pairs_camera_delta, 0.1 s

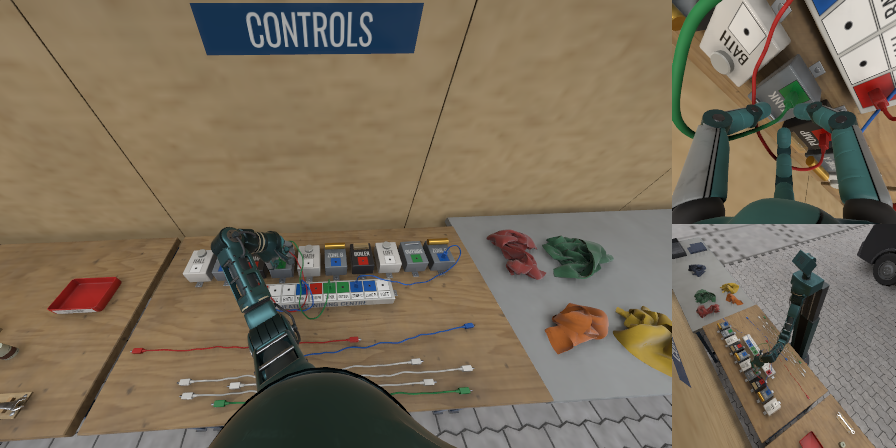R -208 111 797, 2 40 92, -90 40 -16, 31, tips 0 -27 153, 19 11 153, -19 11 152. Base. Camera 771, 0 -70 -72

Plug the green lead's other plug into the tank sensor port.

position x=+0 y=-17 z=-26 grip=-20 thumb thumb_x=+0 thumb_y=+11 thumb_z=-4 index index_x=-13 index_y=-7 index_z=-7 middle middle_x=+12 middle_y=-7 middle_z=-6 | base forward=+0 left=+0 turn_left=+0.0
